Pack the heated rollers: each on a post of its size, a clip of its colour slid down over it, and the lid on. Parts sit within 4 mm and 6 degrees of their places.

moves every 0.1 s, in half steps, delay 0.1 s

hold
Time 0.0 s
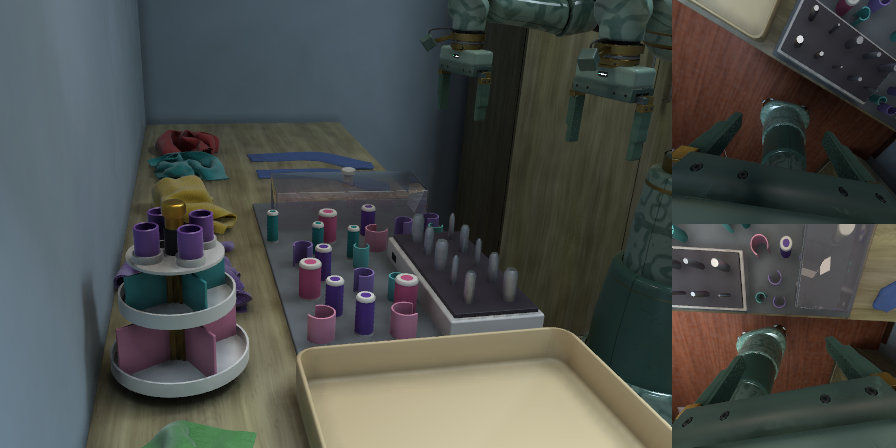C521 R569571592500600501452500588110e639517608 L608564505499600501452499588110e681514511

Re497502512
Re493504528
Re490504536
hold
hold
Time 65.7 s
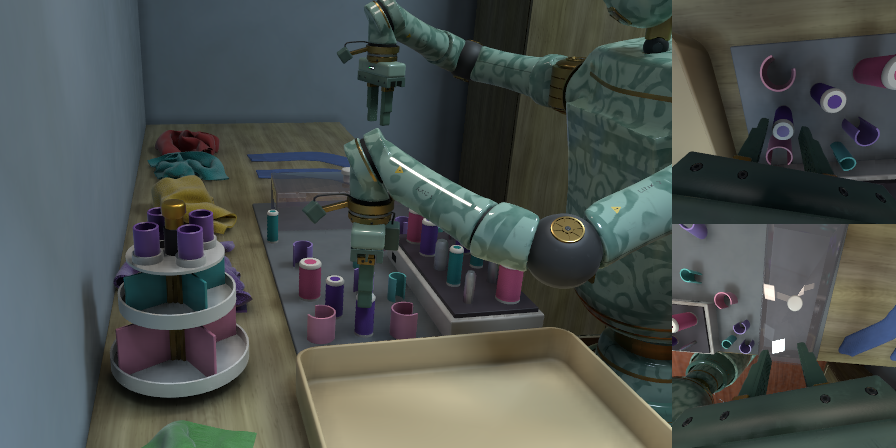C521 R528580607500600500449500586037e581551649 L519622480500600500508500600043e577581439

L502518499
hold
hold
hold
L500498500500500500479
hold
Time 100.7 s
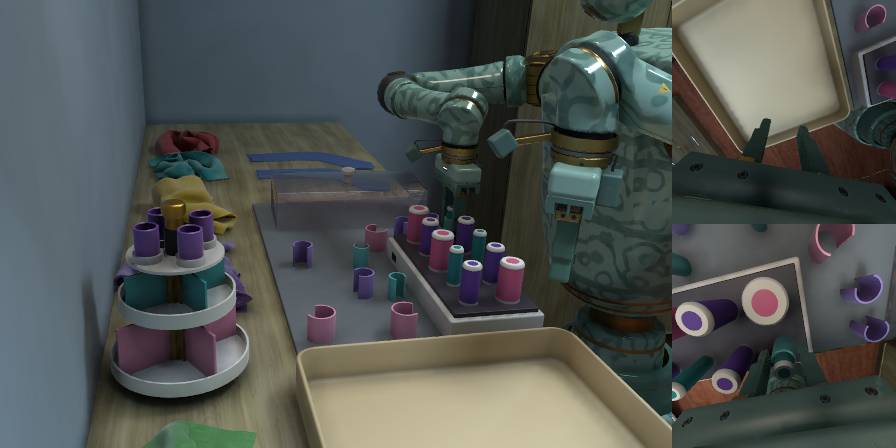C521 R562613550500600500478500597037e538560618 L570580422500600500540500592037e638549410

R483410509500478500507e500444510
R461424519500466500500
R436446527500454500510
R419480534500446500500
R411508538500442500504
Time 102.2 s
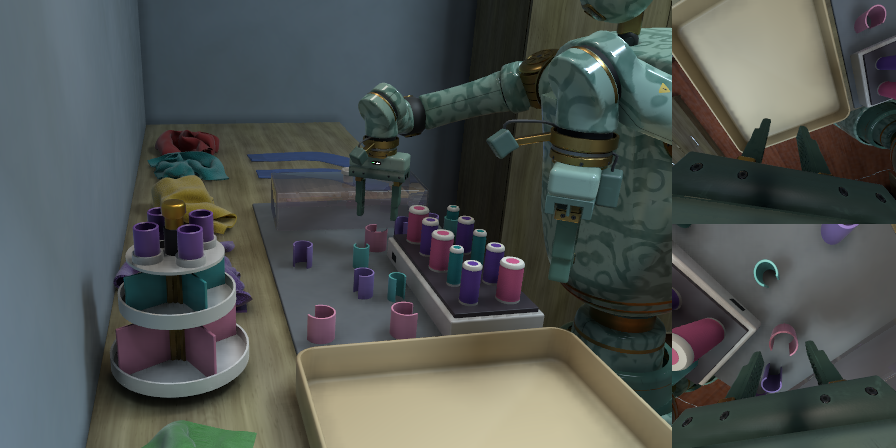C521 R527618565501600500406501533058e547581632 L571580422500600500540500592037e638549410

hold
hold
R502524500e510526498
R502546502500498500500e520544497
R502550502
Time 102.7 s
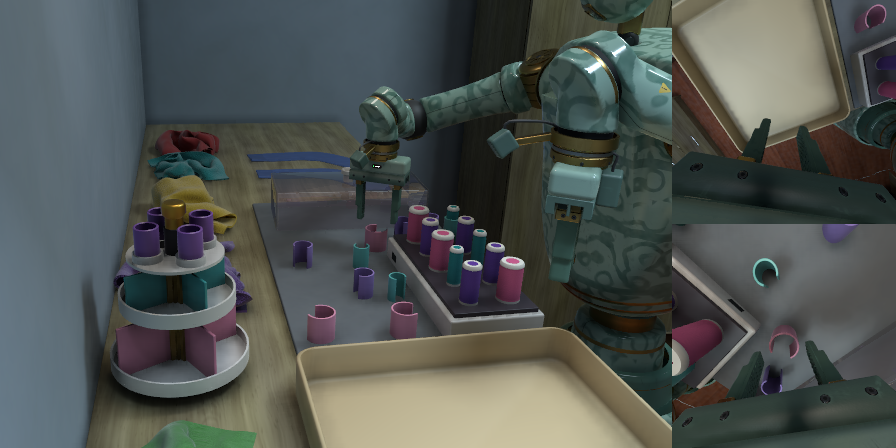C521 R528623565501600500405501532058e549586631 L571580422500600500540500592037e638549410

R500536502
R500524500
R500514500
R502506500
hold
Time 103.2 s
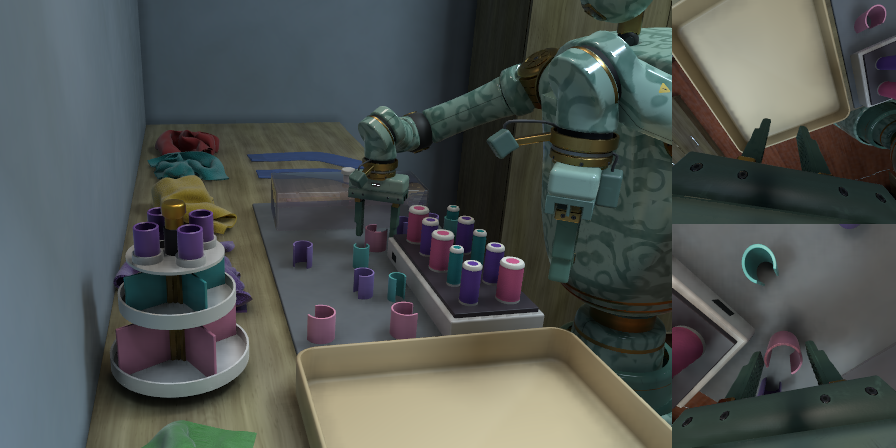C521 R528630565501600500405501532058e552590631 L570580422500600500540500592037e638549410

hold
R500500500500500502474
hold
hold
hold
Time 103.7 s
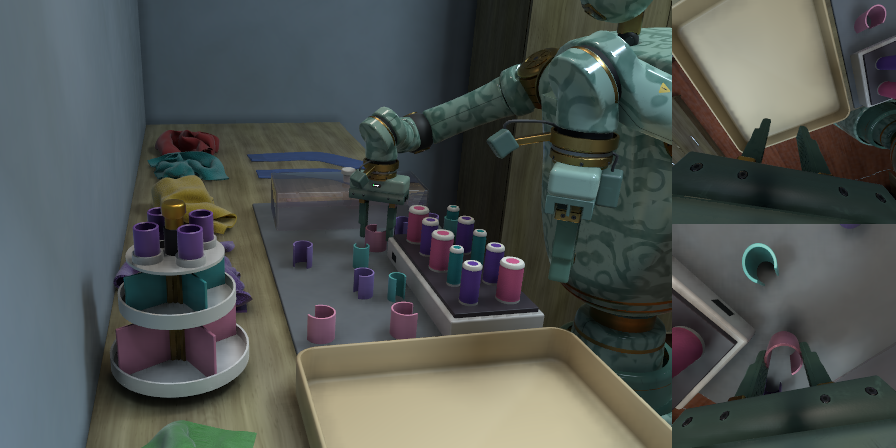C521 R528630565500600500405500532043e552590631 L571580422500600500540500592037e638549410

R500494500
R502466500500502500500
R502436500500506500500
R507414495500518500500
R516406485500528498500e464420494
R528406473500534498500e466420481
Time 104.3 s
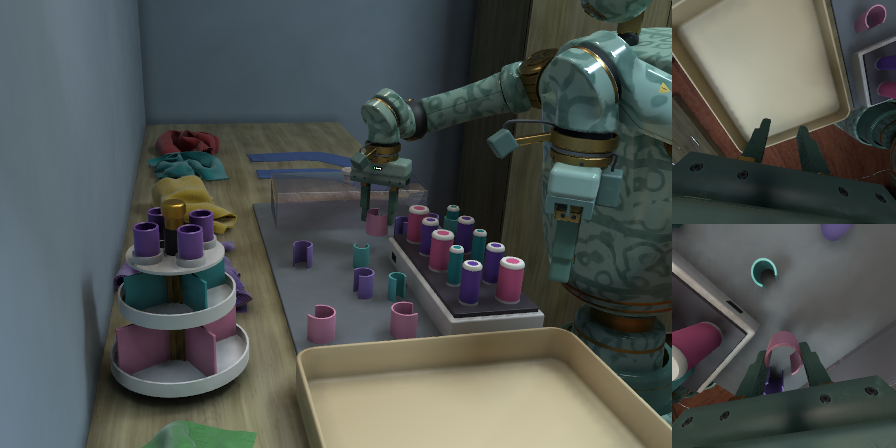C521 R529616564499600500409499541043e545577631 L570580422500600500540500592037e638549410

R540414461500538498500e469422471
R552432446500538500500
R558452439500536500500
R559470441500530498500
R549484453500522498500
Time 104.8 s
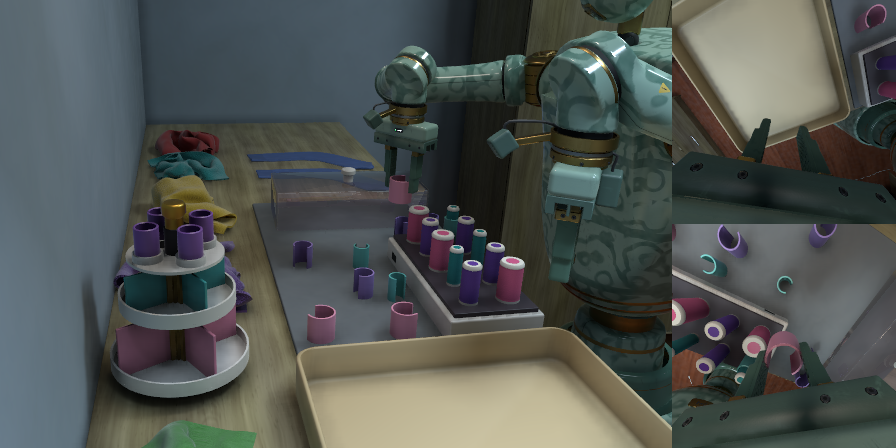C521 R540598551499600501427499568043e538559620 L571580422500600500540500592037e638549410

R530494473498512498500
R510498490
hold
R500500502500500500500
R502502500
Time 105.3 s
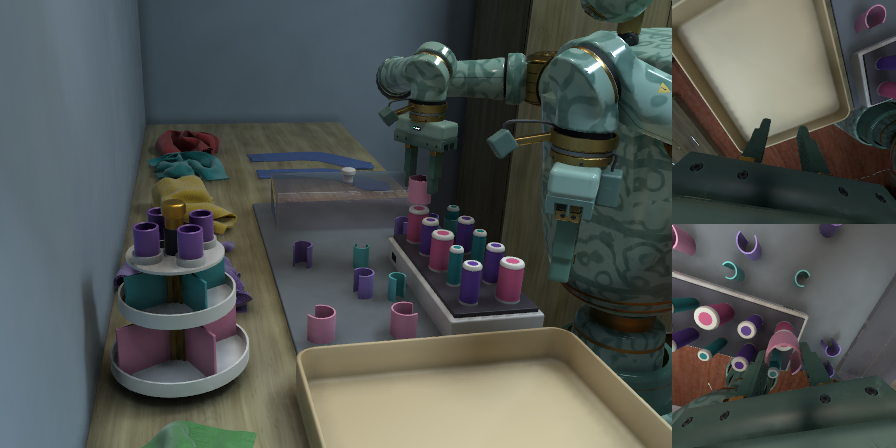C521 R545597546500600500432501573043e538557617 L570580422500600500540500592037e638549410

R502514500
R502528502500502500500e502530500
R500542502e504542501
R500550502e507546503
R502564500e511554502
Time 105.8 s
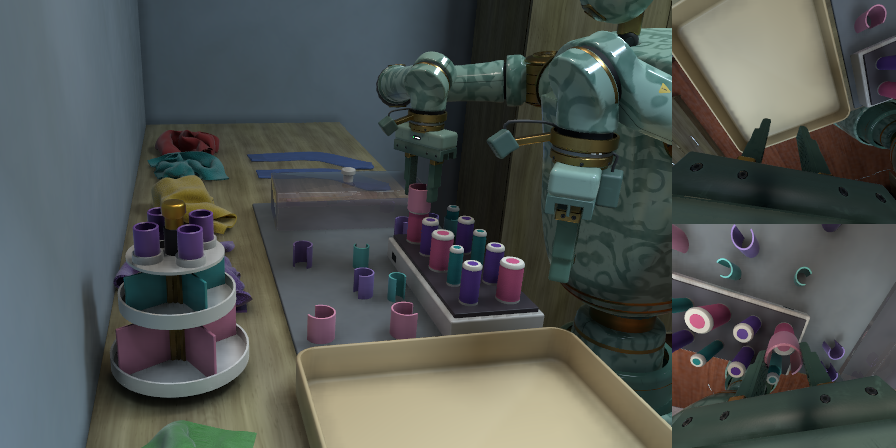C521 R546603546500600500433500574043e538564617 L571580422500600500540500592037e638549410

R500578500e513564504
R500572500e515560504
R500556500
R502534502
R502518502500500500510
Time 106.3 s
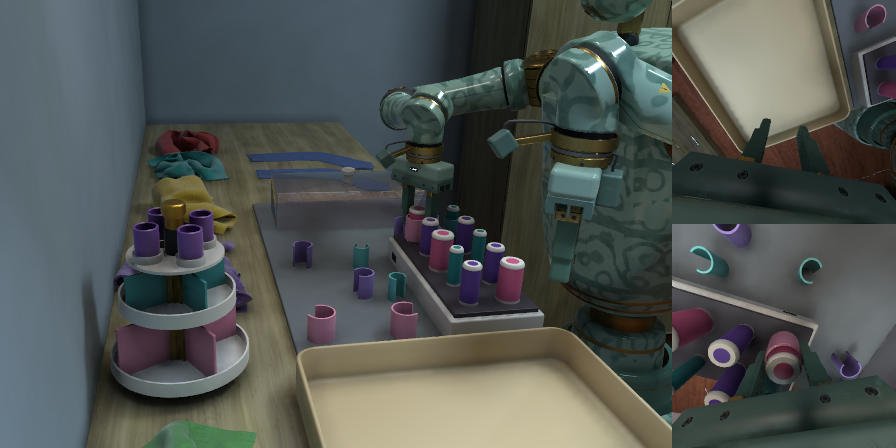C521 R546617546500600500433500574043e541575617 L571580422500600500540500592037e638549410

R500508502
R500500502
R502488500
R502490500
hold
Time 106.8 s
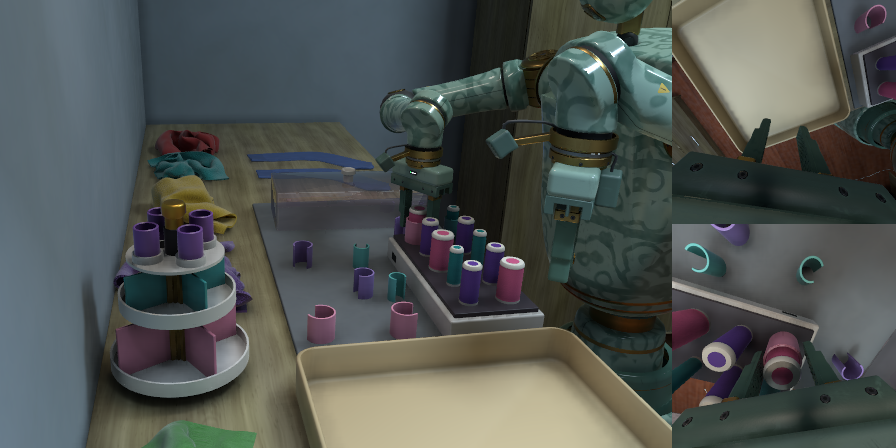C521 R546617546500600500433500574053e541574617 L571580422500600500540500592037e638549410

hold
hold
hold
R502470502
R500440502
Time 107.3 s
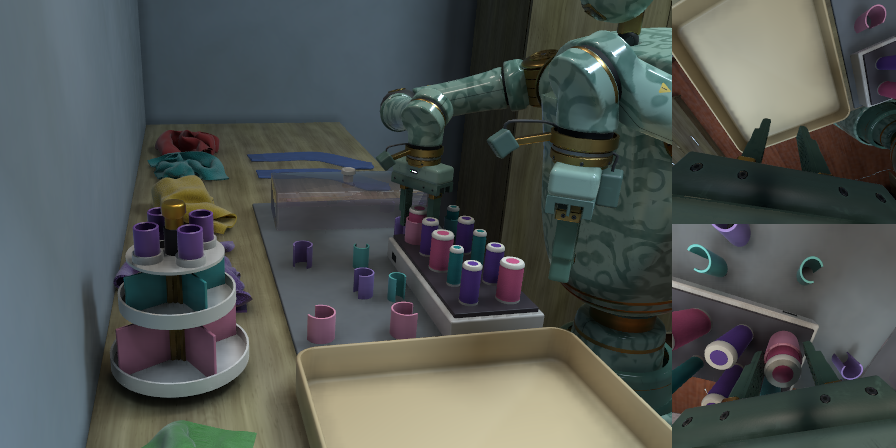C521 R546615546500600500433500574053e540572617 L570580422500600500540500592037e638549410

R498424500500498500500e487442494
R491430497500490500500e490452492
R473454495500470500500e494478489
R456482491500452500496e498504488
R450504492502440500500e503530483
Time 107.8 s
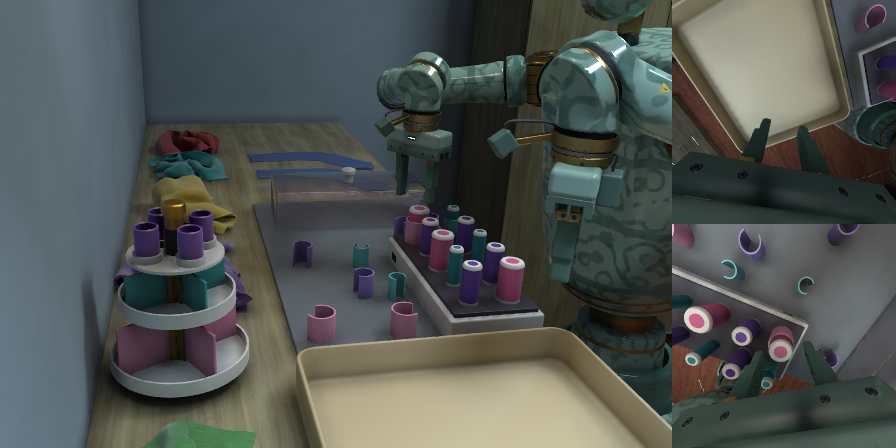C521 R540601545500600500420501560049e538564615 L571580422500600500540500592037e638549410

R450514492500436502496e505542481
R456520491500436502500e505538485
R458524493500436500500e506530487
R460528493500434500500e506526489
R462532494498436502500e508532488
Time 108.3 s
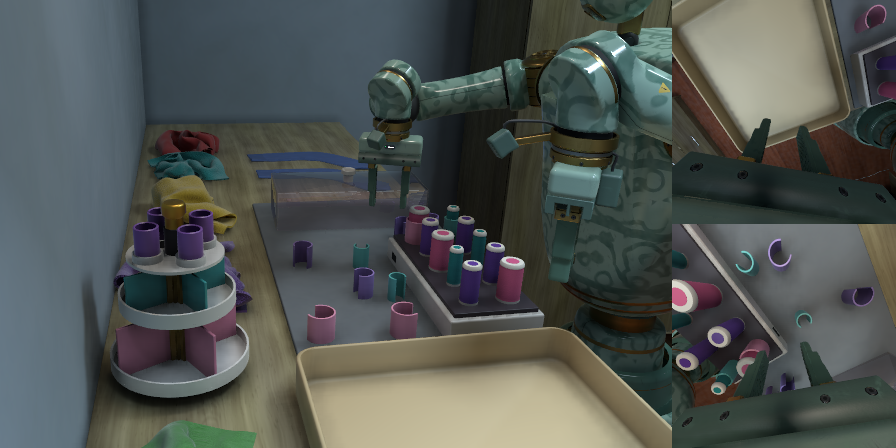C521 R528606543501600500400501505045e539572611 L571580422500600500540500592037e638549410

R464536494498436502500e510540486
R467540496500436502497e512538486
R471544497500440502500e514540485
R477542496500448502500
R487530498500468502500
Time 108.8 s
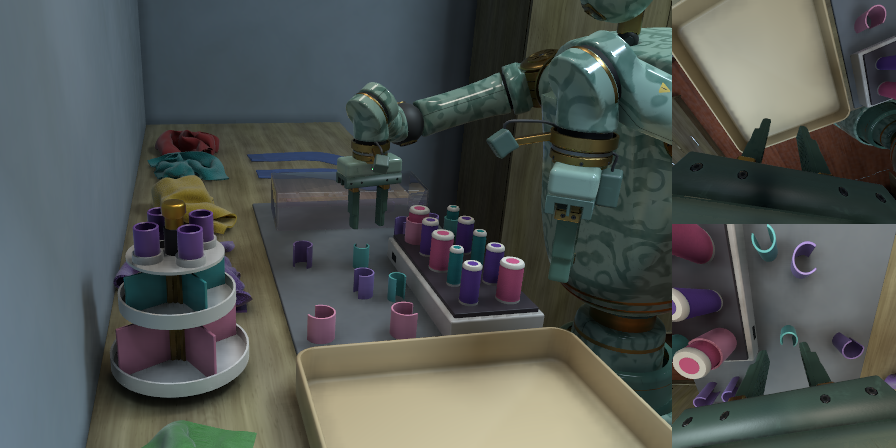C521 R520617542501600500412501452042e543582607 L571580422500600500540500592037e638549410

R496510499
hold
hold
hold
hold
R500524500
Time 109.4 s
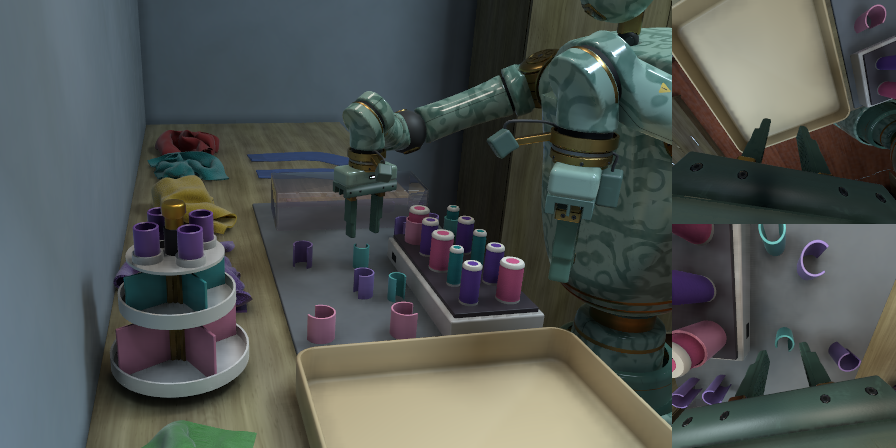C521 R519619542500600500415500448042e543584607 L570580422500600500540500592037e638549410

R500546502500498500500
R502550502
R500536500
R502524500
R502514500498500500475
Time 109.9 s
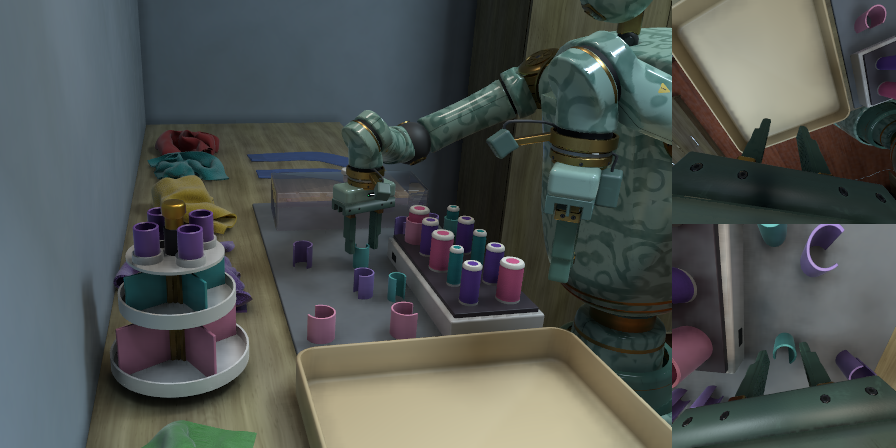C521 R519628542500600500415500447042e547591606 L570580422500600500540500592037e638549410

hold
hold
hold
R500494500500502500500e500502498
R504464499500512500500e488478500
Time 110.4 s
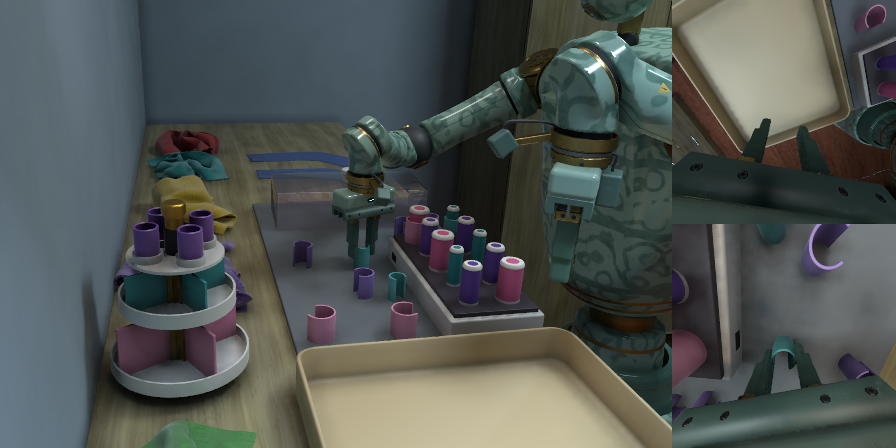C521 R519629542500600500415500447028e547592606 L571580422500600500540500592037e638549410

R510430496500522500500e472446505
R521406492500538500500e463418506
R534402486502550500500e462406505
R551408477502560498500e467402496
R568416470500564498500e476404488
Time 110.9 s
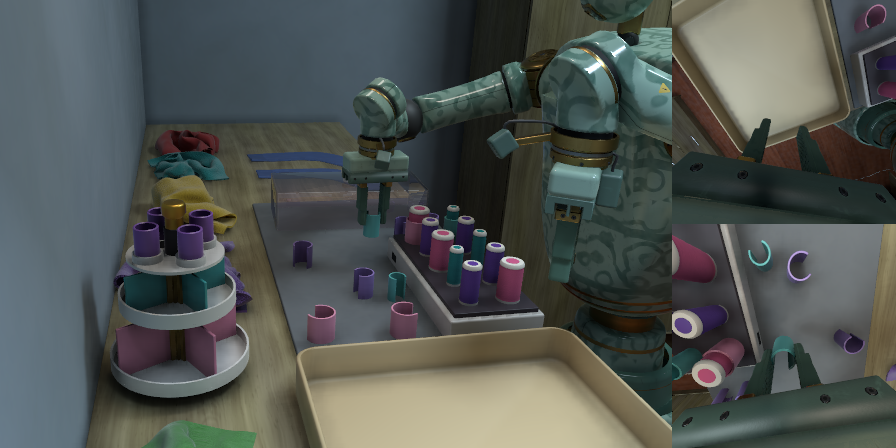C521 R526608539499600500402499481028e539572607 L570580422500600500540500592037e638549410

R581430466500568498500e482410481
R591442462500570498500e489416471
R596460459500570498500e495426460
R600472456500568498500e502434451
R604488456500564498500e506446442
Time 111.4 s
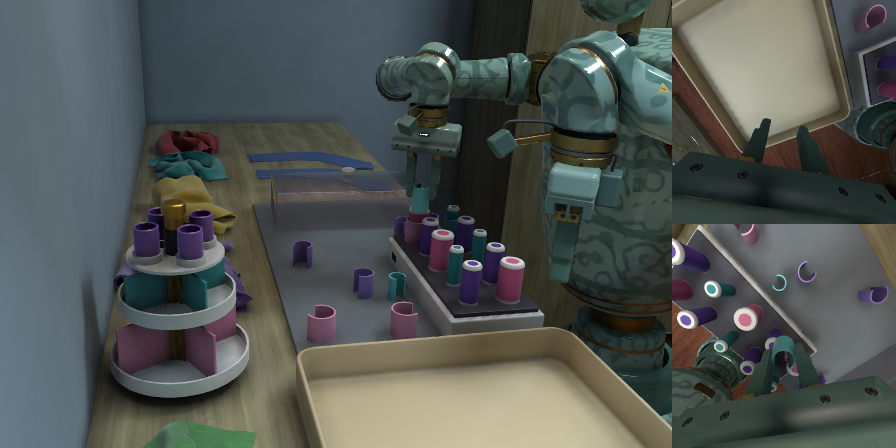C521 R549594528499600500409499542028e537552598 L570580422500600500540500592037e638549410

R604500456500560498500e509458437
R589512462500548498500
R572518469498536498500
R544514482498520498500
hold
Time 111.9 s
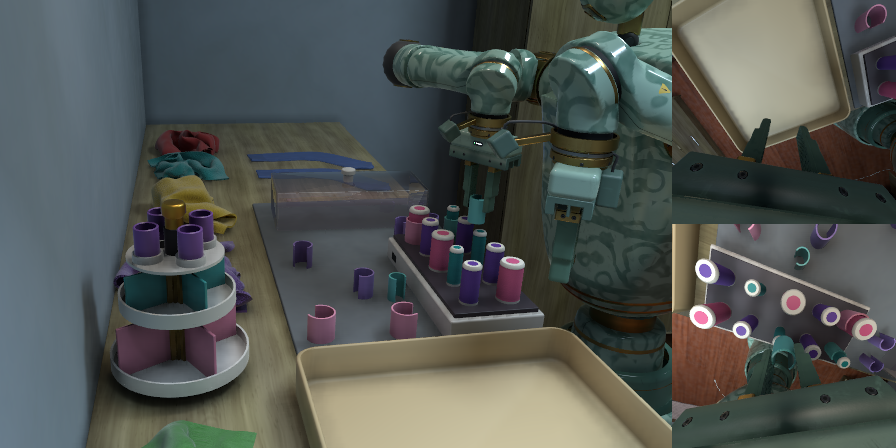C521 R569597520500600500432500573028e539545585 L571580422500600500540500592037e638549410

hold
R500500500500500500500
R500502500
R500514500
R500528500
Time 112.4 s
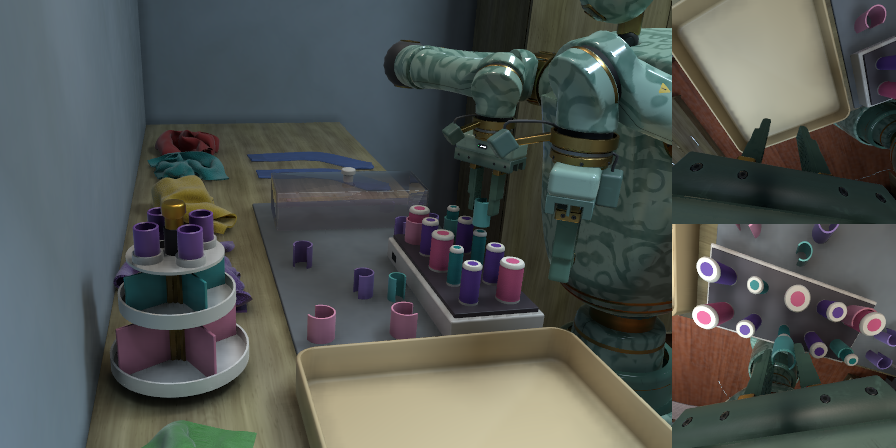C521 R569598519500600500432500573028e539546585 L571580422500600500540500592037e638549410

R500540500
R502550500e498544500
R500564502e500558500
R500580500e500570502
R500576500
